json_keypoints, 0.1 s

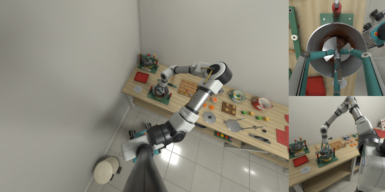R 443 -350 948, 0 0 -100, -30 95 0, 17, tips 0 -14 200, 13 8 201, -13 8 200. Camera 49 -29 1891, 38 -12 -92, -32 -95 0
{"arm": {"points": [442.7, -349.9, 1068.1, 448.6, -367.2, 948.1, 437.5, -332.2, 948.1], "thumb": [0.0, -13.7, 199.5], "index": [13.2, 8.3, 200.6], "middle": [-12.8, 7.8, 200.3]}}

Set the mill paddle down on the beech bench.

{"arm": {"points": [442.9, -350.6, 1111.7, 446.5, -360.9, 991.8, 440.0, -340.2, 991.7], "thumb": [0.0, -1.2, 195.7], "index": [-2.8, -4.4, 193.7], "middle": [-2.1, 1.8, 196.5]}}
